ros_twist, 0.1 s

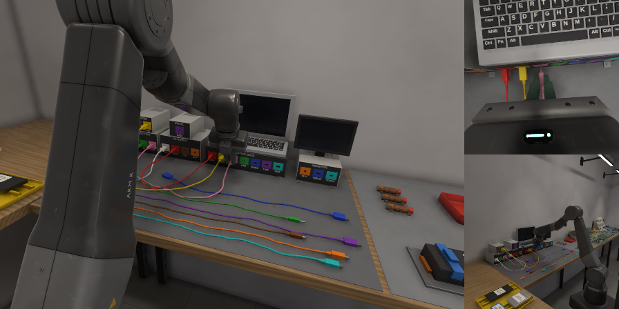R 661 147 48, 42 12 -90, 28 -96 0, 9. Base. Camera 27 -227 392, 79 46 -40, 53 -85 6

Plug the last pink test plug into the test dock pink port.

twist: {linear: {x: 0.027, y: 0.005, z: 0.008}, angular: {x: 0.00, y: 0.00, z: 0.00}}
gripper: {position: 0.000}
cmd_vel: {linear: {x: 0.000, y: 0.000}, angular: {z: 0.00}}
